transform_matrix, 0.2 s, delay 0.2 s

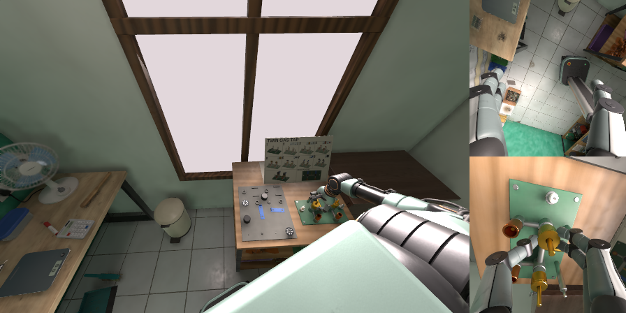R 293 -601 84, 9 -2 -100, 98 -16 10, 25, tips 0 -21 146, 12 21 147, -12 21 146. L 388 452 521, 1 -1 -100, 0 -100 1, 126, tips 0 75 145, 12 -74 147, -12 -74 147. Base. Head -26 46. Camera 124 -36 862, 63 -30 -72, -43 -90 0
right matrix: 0.166 0.982 0.094 0.293 0.986 -0.165 -0.019 -0.601 -0.003 0.096 -0.995 0.084; gripper: 0.025; thumb: 0.000 -0.021 0.146; index: 0.012 0.021 0.147; middle: -0.012 0.021 0.146
left matrix: 1.000 0.000 0.013 0.388 0.000 -1.000 -0.007 0.452 0.013 0.007 -1.000 0.521; gripper: 0.126; thumb: 0.000 0.075 0.145; index: 0.012 -0.074 0.147; middle: -0.012 -0.074 0.147
base: 0.000 0.000 0.000
head: -0.449 0.801

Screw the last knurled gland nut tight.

right matrix: 0.830 0.555 0.051 0.295 0.558 -0.826 -0.087 -0.599 -0.006 0.100 -0.995 0.084; gripper: 0.010; thumb: 0.000 -0.008 0.141; index: 0.012 0.011 0.144; middle: -0.012 0.012 0.144
left matrix: 1.000 0.000 0.014 0.388 0.000 -1.000 -0.008 0.452 0.014 0.008 -1.000 0.521
